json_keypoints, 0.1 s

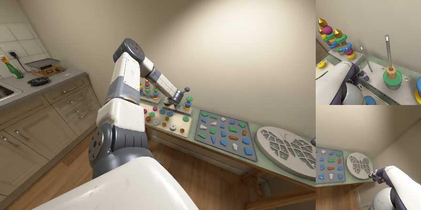R 477 31 424, 0 0 -100, 100 0 0, 96, tips 15 -12 123, 21 106 124, 4 106 125, -13 107 122, -28 104 102. L 478 575 79, 33 2 -94, 7 -100 0, 39, tips 16 -9 125, 15 -83 126, 6 -43 75, -10 -40 66, -21 -39 60. Base. Head 63 40. Camera 89 76 608, 35 68 -64, 89 -46 0
{"right": {"points": [476.7, 30.5, 544.0, 418.6, 30.7, 424.0, 534.6, 30.6, 424.0], "thumb": [14.9, -12.0, 123.1], "index": [21.1, 105.6, 124.2], "middle": [3.9, 106.3, 125.3], "ring": [-12.5, 106.7, 121.6], "little": [-28.1, 104.4, 102.2]}, "left": {"points": [438.0, 572.1, 192.1, 479.8, 545.7, 78.9, 475.7, 604.2, 78.9], "thumb": [15.5, -9.5, 124.7], "index": [14.7, -83.0, 125.6], "middle": [5.8, -43.2, 74.5], "ring": [-9.7, -40.2, 65.8], "little": [-21.4, -39.2, 59.7]}, "base": [0.0, 0.0, 0.000], "head": [1.094, 0.694]}

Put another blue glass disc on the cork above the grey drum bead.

{"right": {"points": [477.3, 30.8, 543.5, 419.2, 30.8, 423.5, 535.2, 30.7, 423.4]}, "left": {"points": [413.9, 561.8, 180.3, 456.8, 539.0, 66.7, 448.1, 597.4, 67.0], "thumb": [14.7, -9.4, 124.6], "index": [14.6, -83.2, 125.6], "middle": [5.8, -43.2, 73.8], "little": [-20.9, -39.1, 59.1]}, "base": [-0.1, -0.2, 0.000], "head": [1.092, 0.693]}
